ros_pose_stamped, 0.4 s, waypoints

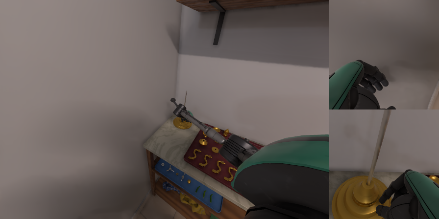R 588 -469 73, 35 -3 -94, 1 -100 3, 0, tips 15 40 125, 16 59 125, 6 43 74, -10 41 66, -21 39 59. L 267 230 -13, -3 4 -100, -100 5 3, 39, tips 15 -20 124, 21 -74 125, 4 -74 126, -12 -75 122, -28 -76 109. Base. Head -28 33. Camera 87 -41 603, 73 -39 -56, -46 -89 1
right_pose: {position: {x: 0.5878, y: -0.4691, z: 0.0732}, orientation: {x: 0.984, y: 0.006, z: 0.178, w: 0.016}}
right_gripper: {position: 0.0000}
right_thumb: {thumb_x: 0.0150, thumb_y: 0.0398, thumb_z: 0.1246}
right_index: {index_x: 0.0161, index_y: 0.0586, index_z: 0.1254}
right_middle: {middle_x: 0.0062, middle_y: 0.0434, middle_z: 0.0743}
right_ring: {ring_x: -0.0099, ring_y: 0.0406, ring_z: 0.0656}
right_little: {little_x: -0.0212, little_y: 0.0389, little_z: 0.0595}
left_pose: {position: {x: 0.2674, y: 0.2302, z: -0.0131}, orientation: {x: -0.690, y: 0.723, z: 0.027, w: 0.003}}
left_gripper: {position: 0.0390}
left_thumb: {thumb_x: 0.0147, thumb_y: -0.0197, thumb_z: 0.1243}
left_index: {index_x: 0.0210, index_y: -0.0736, index_z: 0.1254}
left_middle: {middle_x: 0.0041, middle_y: -0.0736, middle_z: 0.1255}
left_ring: {ring_x: -0.0124, ring_y: -0.0746, ring_z: 0.1217}
left_little: {little_x: -0.0276, little_y: -0.0765, little_z: 0.1092}
base: {forward: 0.0000, left: 0.0000, turn_left: 0.000}
head: {pan: -0.481, tilt: 0.578}

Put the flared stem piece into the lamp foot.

right_pose: {position: {x: 0.5895, y: -0.4745, z: 0.0732}, orientation: {x: 0.983, y: 0.051, z: 0.178, w: 0.007}}
right_gripper: {position: 0.0165}
right_thumb: {thumb_x: 0.0150, thumb_y: 0.0227, thumb_z: 0.1244}
right_index: {index_x: 0.0150, index_y: 0.0701, index_z: 0.1254}
right_middle: {middle_x: 0.0062, middle_y: 0.0435, middle_z: 0.0745}
right_ring: {ring_x: -0.0099, ring_y: 0.0406, ring_z: 0.0658}
right_little: {little_x: -0.0209, little_y: 0.0390, little_z: 0.0596}
left_pose: {position: {x: 0.2681, y: 0.2308, z: -0.0135}, orientation: {x: -0.690, y: 0.723, z: 0.027, w: 0.003}}
left_thumb: {thumb_x: 0.0148, thumb_y: -0.0193, thumb_z: 0.1245}
left_index: {index_x: 0.0209, index_y: -0.0738, index_z: 0.1255}
left_middle: {middle_x: 0.0041, middle_y: -0.0743, middle_z: 0.1247}
left_ring: {ring_x: -0.0125, ring_y: -0.0750, ring_z: 0.1217}
left_little: {little_x: -0.0275, little_y: -0.0766, little_z: 0.1091}
base: {forward: -0.0001, left: 0.0002, turn_left: 0.000}
head: {pan: -0.480, tilt: 0.577}
